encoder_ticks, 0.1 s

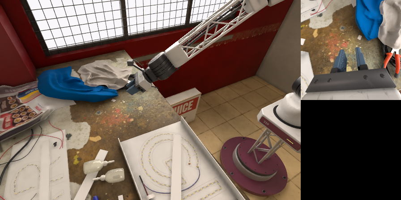R joints 21 26 6 97 109 -2 69, 981 -366 110, 71 -30 -64, -35 -94 4, 27. Camera 1179 237 622, -33 -65 -68, -89 45 0
2282,2343,2119,3152,3283,2029,2839,27

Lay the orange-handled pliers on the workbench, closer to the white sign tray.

2302,2342,2122,3151,3462,1966,2721,27
